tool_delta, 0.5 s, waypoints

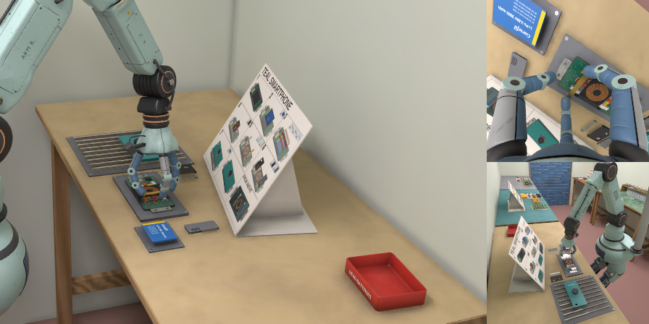R -134 854 1665, 8 98 -18, -40 20 89, 54, tips 0 -29 144, 35 15 146, -35 15 146. Base. Camera 907, 3 42 91, 100 -7 0

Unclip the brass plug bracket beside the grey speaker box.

R455447514500500500485t500500500i486497497m513497497
